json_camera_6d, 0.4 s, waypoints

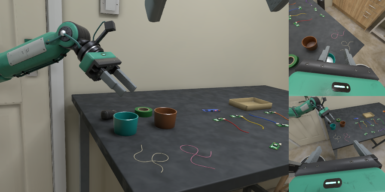R 67 -86 215, -14 32 94, 97 -14 19, 110. L -47 -19 628, 70 69 -18, -41 18 -90, 49. Camera 1122, 6 -97 -25
{"right": {"position": [0.067, -0.086, 0.215], "rotation": [-0.194, -0.938, 0.288, 0.971, -0.142, 0.191], "gripper": 0.110}, "left": {"position": [-0.047, -0.019, 0.628], "rotation": [0.585, -0.701, -0.409, -0.406, 0.183, -0.895], "gripper": 0.049}}

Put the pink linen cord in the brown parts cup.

{"right": {"position": [0.067, -0.086, 0.214], "rotation": [-0.195, -0.938, 0.286, 0.971, -0.143, 0.191], "gripper": 0.110}, "left": {"position": [0.008, 0.005, 0.618], "rotation": [0.695, -0.559, -0.452, -0.418, 0.197, -0.887], "gripper": 0.039}}
